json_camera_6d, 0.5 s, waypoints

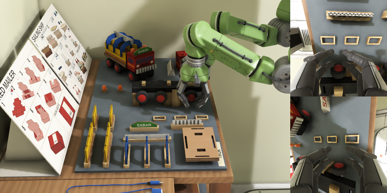R 169 -68 1811, -38 74 56, 92 35 16, 34, tips 18 -25 146, 18 26 147, -18 26 147, -18 -26 147. L 161 17 1660, -2 84 54, -100 -3 0, 21, tips 18 17 146, 18 -19 147, -18 -19 147, -18 19 147. Base. Camera 833, -3 -89 -46
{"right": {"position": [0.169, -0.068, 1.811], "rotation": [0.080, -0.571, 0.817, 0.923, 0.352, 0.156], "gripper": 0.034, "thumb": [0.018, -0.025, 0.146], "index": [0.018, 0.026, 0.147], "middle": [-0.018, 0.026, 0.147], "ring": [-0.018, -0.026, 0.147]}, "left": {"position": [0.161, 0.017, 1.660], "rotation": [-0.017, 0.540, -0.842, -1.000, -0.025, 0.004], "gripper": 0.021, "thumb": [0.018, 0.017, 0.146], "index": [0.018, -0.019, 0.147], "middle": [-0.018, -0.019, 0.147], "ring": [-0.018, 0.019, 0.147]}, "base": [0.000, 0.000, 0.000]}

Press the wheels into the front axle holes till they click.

{"right": {"position": [0.165, -0.061, 1.807], "rotation": [0.001, -0.416, 0.909, 0.967, 0.232, 0.105], "gripper": 0.012, "thumb": [0.018, -0.013, 0.146], "index": [0.018, 0.012, 0.145], "middle": [-0.018, 0.011, 0.145], "ring": [-0.018, -0.012, 0.145]}, "left": {"position": [0.161, 0.014, 1.666], "rotation": [-0.025, 0.542, -0.840, -0.994, -0.106, -0.039], "gripper": 0.006, "thumb": [0.018, 0.014, 0.147], "index": [0.018, -0.014, 0.146], "middle": [-0.018, -0.014, 0.147], "ring": [-0.018, 0.014, 0.147]}, "base": [0.000, 0.000, 0.000]}
